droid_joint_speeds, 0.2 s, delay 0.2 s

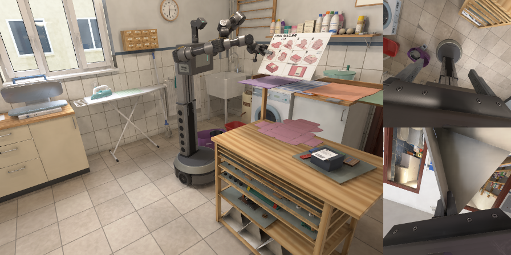R joints 102 -5 -90 49 -60 -68 -67, 821 -77 1423, 91 -40 -15, 27 82 -51, 3. L joints 140 20 -91 137 -61 43 -142, 298 110 1363, 0 0 -100, 0 -100 0, 110. Torso joints 924. Base. Camera 1485 -1759 1609, -61 69 -40, 77 64 -6

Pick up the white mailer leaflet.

[-0.10, -0.16, -0.10, -0.23, 0.21, 0.05, -0.10, 1.00, 0.00, -0.01, 0.00, 0.00, 0.00, 0.00, 0.01, 0.00, 0.001, 0.000, 0.000, 0.00]
